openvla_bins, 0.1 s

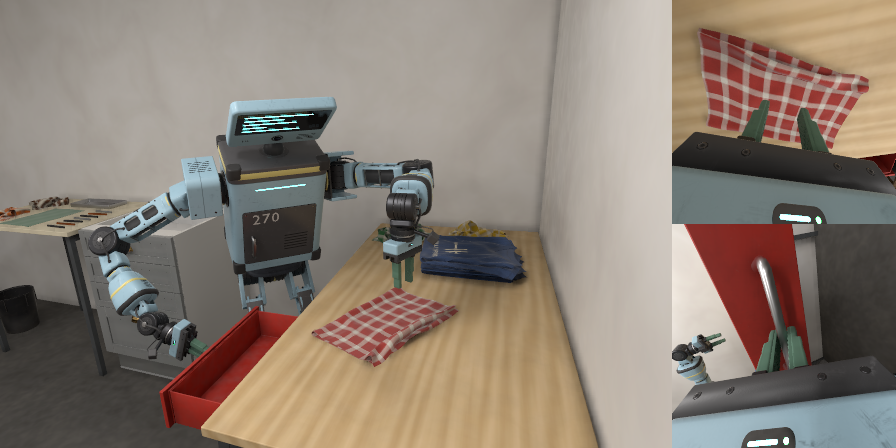R -379 389 1241, 89 40 -22, -29 87 39, 12. L 184 154 1136, 6 96 28, -71 23 -66, 40. Base. Camera 1448, -5 -96 -29

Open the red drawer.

127 128 128 128 128 128 0 128 128 128 128 128 128 94 128 128 128
